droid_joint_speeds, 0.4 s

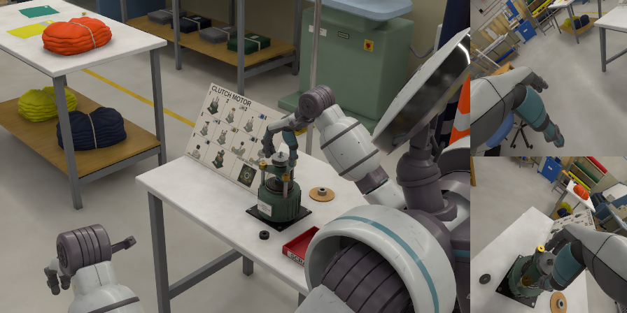R joints 57 26 1 100 25 -96 4, 789 -386 980, -1 0 -100, 100 0 -1, 70, tips 22 13 153, 34 104 155, 9 103 155. L joints 39 39 11 120 41 -99 11, 635 436 1001, 0 0 -100, -100 0 0, 119, tips 21 13 152, 30 -130 154, 6 -130 154. Torso joints 469. Base. Camera -319 856 1924, 63 -60 -49, -69 -73 0

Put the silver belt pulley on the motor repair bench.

[0.00, 0.00, 0.00, 0.00, 0.00, 0.00, 0.00, 0.51, -0.002, 0.014, 0.000, 0.000, -0.017, 0.000, 0.000, -0.017, 0.000, 0.00, 0.00, 0.00, 0.00, 0.00, 0.00, 0.00, 0.00, 0.000, 0.000, 0.000, 0.000, 0.000, 0.000, 0.000, 0.000, 0.000, 0.000, 0.000, 0.000, 0.000]
